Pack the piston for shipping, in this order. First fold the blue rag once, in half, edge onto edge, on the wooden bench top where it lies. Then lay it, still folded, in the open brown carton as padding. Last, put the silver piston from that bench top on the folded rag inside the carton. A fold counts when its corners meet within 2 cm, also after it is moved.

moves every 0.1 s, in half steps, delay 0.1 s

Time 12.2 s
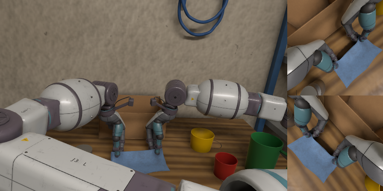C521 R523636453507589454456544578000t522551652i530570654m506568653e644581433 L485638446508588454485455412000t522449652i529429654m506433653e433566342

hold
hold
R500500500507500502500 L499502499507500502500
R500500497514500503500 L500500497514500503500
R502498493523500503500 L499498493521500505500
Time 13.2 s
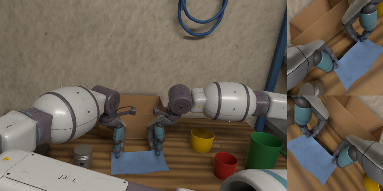C521 R524636451504597477455522587000t522551652i530570654m506568653e649576433 L485637445504597476488477404000t522449652i530429654m506433653e429570329

R503502494521500505500 L500500492523500503500
R503502497517500503500i500491497 L500502494517500503500
Rt500505498i500495498m500501500 Lt500495498i500506498m500499500
R500500500t500496500i500501499m500505501 Lt499504500i500500499m500494501
Rt499490501i500506500m500508501 Lt499510501i500495500m500491502
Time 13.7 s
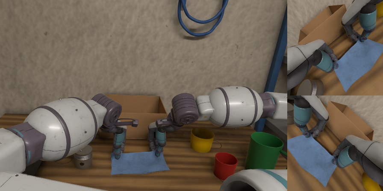C521 R524637451500600494455505589000t522551652i530570655m506568653e652574433 L486637444501600494488494401000t523449652i530429655m506433653e427574319

Rt499488501i500506500 Lt499511501i500494500
hold
Rt500497500
Lt500501500
Rt500498500i500502500m500503500 Lt500502500i500498500m500498500
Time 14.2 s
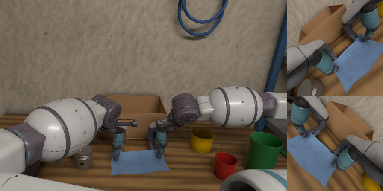C521 R524637451500600494455505589016t521539653i530576654m506576654e652574433 L485638444501600494488494401016t521461653i530423654m506424655e427575319

Rt500494500i500506500m500506500 Lt500505500i500495500m500494500
Rt500493500i500506500m500507500 Lt500506501i500494501m500493500
Li500495500
hold
Lt500501500
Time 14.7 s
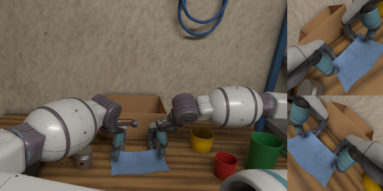C521 R524637451500600494455505589030t521533653i530583654m506583654e652574433 L485638444501600494488494401029t521467654i530417655m506417655e427575319

R500498500t500498500i500503500m500502500 L500496500
R501484499504500502500t500494500i500506500m500505500 L500482500506500500500t500504500i500497501m500496500
R501466499508500500500t500491500i500509500m500508500 L501466499508500500500t500507500i500493501m500493500
R500456497510500502500i500508500m500507500 L500458497510500502500t500509500i500491500m500491500
R499460496510500502500 L500460497508500503500
R500476500e500476497 L500476500
